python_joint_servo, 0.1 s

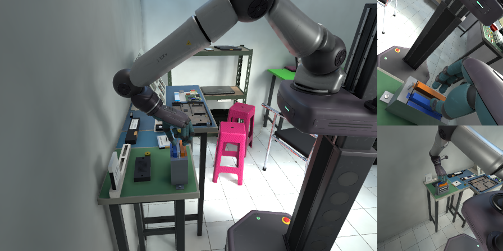R joints -36 66 -32 69 -152 -97 -9, 480 142 130, -10 -2 -100, -98 -18 10, 16, tips 15 31 125, 24 62 126, 7 62 125, -10 40 63, -21 39 57. Torso joints 785. Base. Camera 390 733 502, 9 -88 -47, -99 -11 1
arm.servo_j([-0.621, 1.145, -0.556, 1.199, -2.656, -1.696, -0.164])
arm.gripper.move(0.016)
arm.move_thumb(0.015, 0.031, 0.125)
arm.move_index(0.024, 0.062, 0.126)
arm.move_middle(0.007, 0.062, 0.125)
arm.move_ring(-0.010, 0.040, 0.063)
arm.move_little(-0.021, 0.039, 0.057)
torso.move(0.785)
base.move(0.000, 0.000, 0.000)

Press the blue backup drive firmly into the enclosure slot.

arm.servo_j([-0.620, 1.161, -0.552, 1.201, -2.651, -1.680, -0.166])
arm.move_middle(0.007, 0.063, 0.125)
arm.move_ring(-0.010, 0.040, 0.065)
arm.move_little(-0.021, 0.039, 0.059)
